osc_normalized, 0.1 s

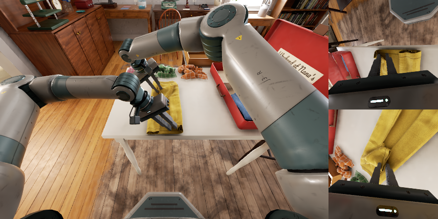R 687 34 34, 21 -40 -89, -42 79 -45, 18. L 437 -33 27, 0 -58 -82, 0 82 -58, 18. Base. Head 0 48. Camera 134 1 476, 67 0 -75, 0 -100 0

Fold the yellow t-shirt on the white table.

[-0.001, 0.003, 0.008, 0.000, 0.000, 0.000, 0.72, -0.001, 0.003, 0.009, 0.000, 0.000, 0.000, 0.72, 0.000, 0.000, 0.000, 0.000, 0.000]
